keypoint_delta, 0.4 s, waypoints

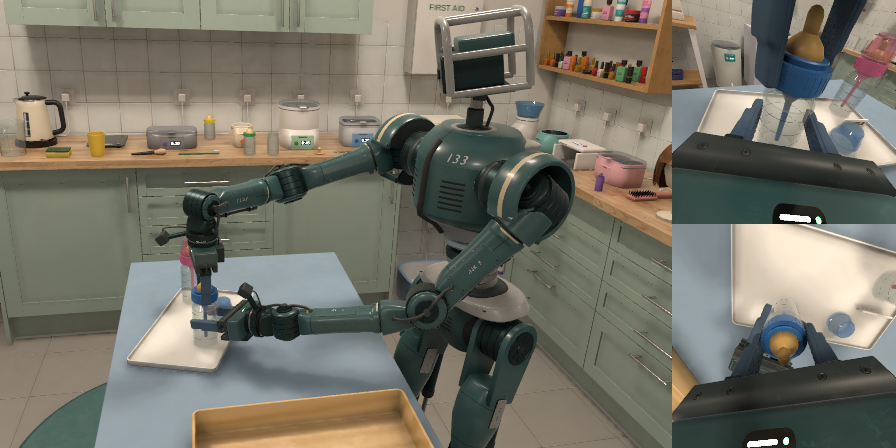R -269 642 1232, -1 100 0, -33 0 94, 56. L -271 704 1232, -92 17 35, 35 0 93, 57. Base. Camera 774, 1 35 94, 100 -4 0

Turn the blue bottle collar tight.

R500501500438500509565501487 L500499500496502494501502505
